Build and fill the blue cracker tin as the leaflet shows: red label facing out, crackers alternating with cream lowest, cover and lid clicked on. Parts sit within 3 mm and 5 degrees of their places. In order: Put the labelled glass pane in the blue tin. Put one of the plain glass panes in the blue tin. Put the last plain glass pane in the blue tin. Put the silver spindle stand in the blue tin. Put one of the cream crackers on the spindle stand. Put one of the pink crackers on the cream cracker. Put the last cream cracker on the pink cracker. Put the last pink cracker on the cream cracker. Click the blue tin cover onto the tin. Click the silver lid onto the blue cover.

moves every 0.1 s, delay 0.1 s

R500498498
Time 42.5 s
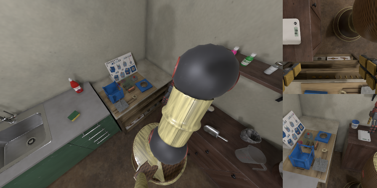C554 R563668361500600499425499433132e532531287

B503498500
B511492500
B521485500
B529479500
B536475500
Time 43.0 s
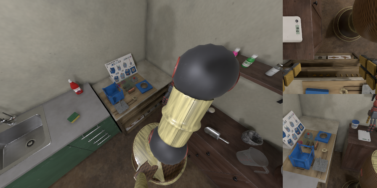C554 R563667362500600500425500433132e532531290

B539472500
B539472500
B536474499
B529479499
B520485500
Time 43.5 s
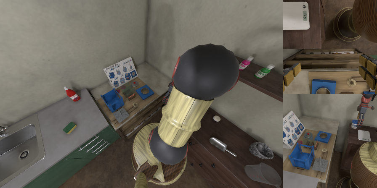C554 R563668359500600499425499433132e532531285

R500498495 B510493500
hold
hold
hold
hold
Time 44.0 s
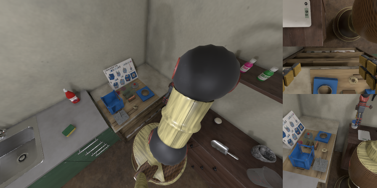C554 R563667361500600499425500433132e532531288

R490503508500495500460
R479505513500490500460
R467508519500484500460
R459511523501479500500
R454513526501477501500
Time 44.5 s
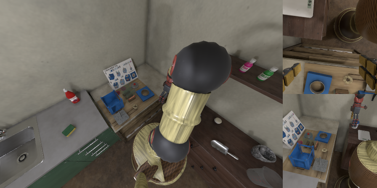C554 R550672369501600498442499419127e531532294

R454513527501477502460
R454513527501477502460
R454513527501477502460
R454512527501477501460
R454512527501477501460
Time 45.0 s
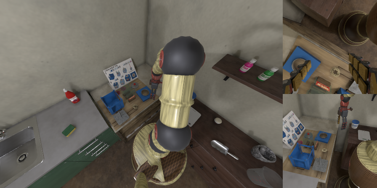C554 R526679384501600498481499402084e526537310

R453513527501477502460
R454513527501477502460
R454513527501477501461
R454512527501476501500
R454512527501476502500
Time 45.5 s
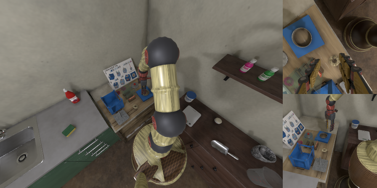C554 R502687399501600498524498403038e516545326

R454512528502477502500
R454512527502477501500
R457512526501478501500
R466509520501483501500
R476505514501488501500
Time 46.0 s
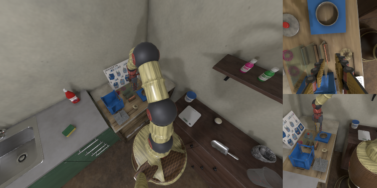C554 R480695413501600499559498419026e505555338

R488501506501493501500
hold
hold
hold
hold
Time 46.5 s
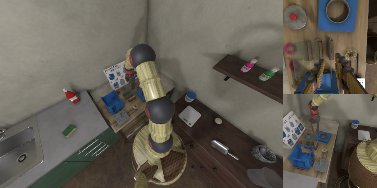C554 R477695415500600500564499423026e503557340

hold
R500497499
hold
hold
hold
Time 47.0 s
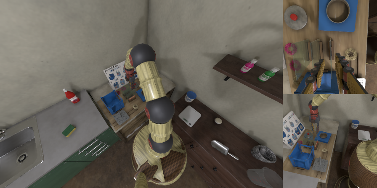C554 R477695415500600500564499423026e504557340

hold
R497506495500500500494
R494515491
R494523489
R495524491501501501500
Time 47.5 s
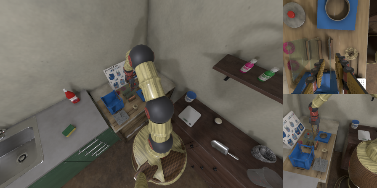C554 R475701413501600499564499423025e502559341

R497522494
R499517497
R500509499
hold
hold
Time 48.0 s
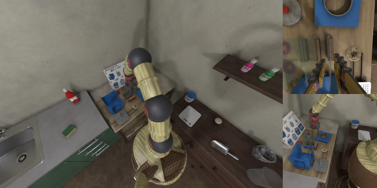C554 R474710411500600500563500423020e500563344

R500498498501500500480
hold
R500498499
hold
hold
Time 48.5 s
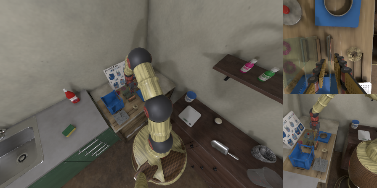C554 R474709411500600501563501423015e500563344

hold
hold
hold
hold
R500498498500500500500
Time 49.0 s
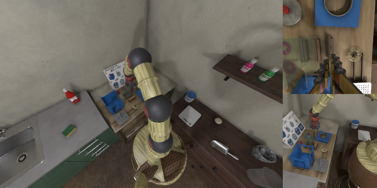C554 R474709411500600500563500423002e500563343

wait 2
R500498499
R500496499
R500487499
R500474499
R499459498
R498449496
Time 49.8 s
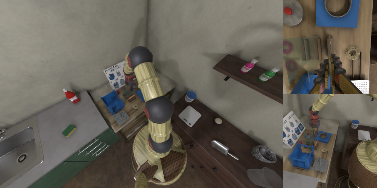C554 R474700411500600501563501423002e502557339

R496445493
R494445491500499499500
R492445491
R490447489500500499500
R486450485500500499500
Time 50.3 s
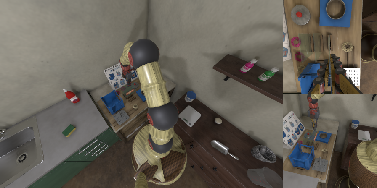C554 R470672408501600502564501423002e505545325

R481454479
R474463472500500499500
R468473466500500499500
R464485462500499499500
R463493461500499499500
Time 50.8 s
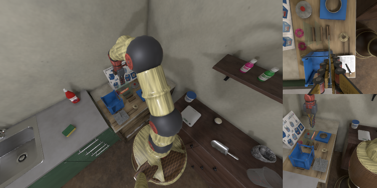C554 R456656393503600503564500424002e504538312

R463498461
R464501461500500500500
R468511464
R472520469
R482523480499500500500
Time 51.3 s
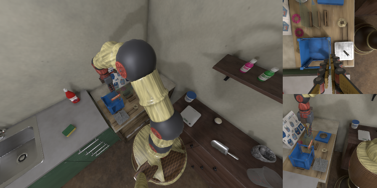C554 R437660375504600504565500424002e498538306

R492521490
R499512497
hold
hold
R502498499
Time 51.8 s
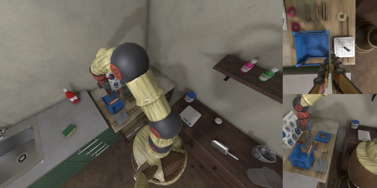C554 R435666372504600503565500424002e495540307

hold
hold
hold
R503498501
hold
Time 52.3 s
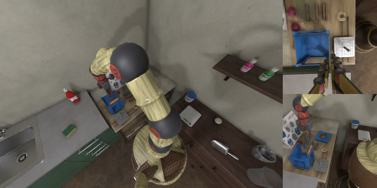C554 R435666372505600503565499424002e495540307

hold
hold
hold
R501499501
R501501502
R502502503
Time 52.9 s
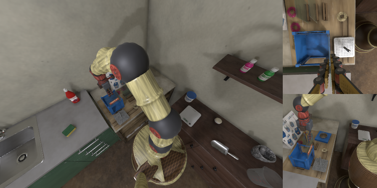C554 R435667373505600503565499424002e495540308

R502502503
hold
R500500501
R499499501
R500500501
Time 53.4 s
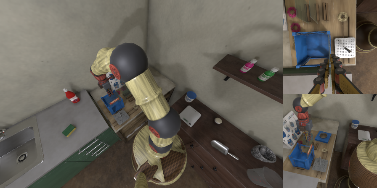C554 R434668374505600503565499424002e494541309

R501501500
R501502498
R499500497
R499499497
hold
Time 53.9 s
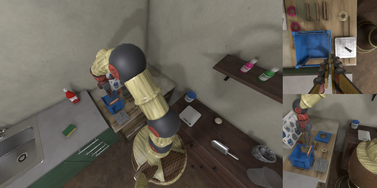C554 R434670373505600504565499424002e493541309

R501500499
R501502499
R502504500
R502503500
R502501500
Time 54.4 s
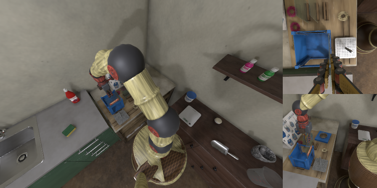C554 R434672373505600504565499424002e492542310

hold
hold
hold
R504508501499500503500
R507521503498500504500
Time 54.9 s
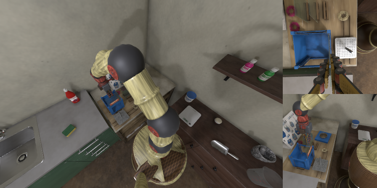C554 R434673373504600504565500424002e492542310

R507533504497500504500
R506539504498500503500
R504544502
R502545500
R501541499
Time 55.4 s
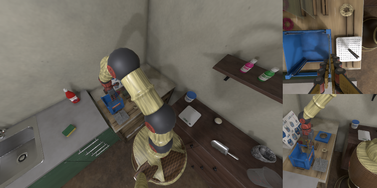C554 R436696375500600500565500424002e486551319

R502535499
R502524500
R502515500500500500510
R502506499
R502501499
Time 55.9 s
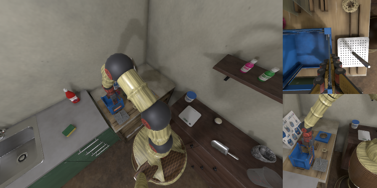C554 R436708375500600500565500424002e482558324

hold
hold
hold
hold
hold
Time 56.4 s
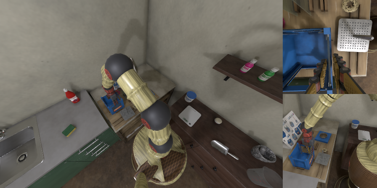C554 R436709374500600500565500424016e482558325

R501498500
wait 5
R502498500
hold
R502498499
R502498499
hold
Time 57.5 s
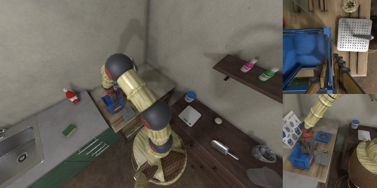C554 R436708374500600500565500424016e482558324

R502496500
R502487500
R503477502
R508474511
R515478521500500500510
